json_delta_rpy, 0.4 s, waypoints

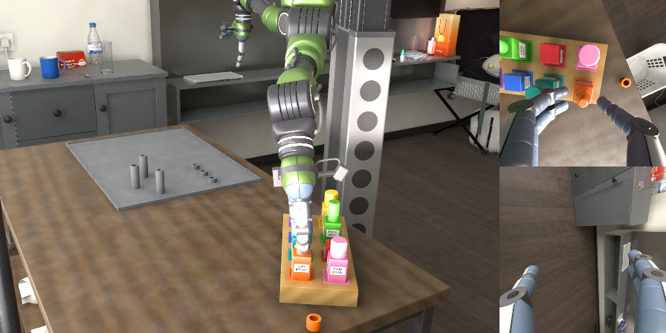R 224 -539 226, 26 -58 -77, 31 -71 63, 126, tips 0 -75 146, 12 74 147, -12 74 147. L 223 794 115, -12 0 -99, 17 98 -2, 41, tips 0 29 146, 12 -29 146, -12 -29 147. Base. Camera 430 1627 574, -12 -92 -36, -99 12 2

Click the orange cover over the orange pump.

{"right": {"position": {"x": 0.4, "y": 0.5, "z": 0.1}}, "left": {"position": {"x": -0.1, "y": 0.0, "z": -36.3}, "rotation": {"roll": 0.0, "pitch": 0.0, "yaw": -1.4}, "grip": 0.33, "thumb": {"thumb_x": 0.0, "thumb_y": 0.3, "thumb_z": 0.1}, "index": {"index_x": 0.0, "index_y": -0.1, "index_z": -0.1}, "middle": {"middle_x": 0.0, "middle_y": 0.2, "middle_z": 0.0}}, "base": {"forward": -0.1, "left": 0.0, "turn_left": 0.0}}
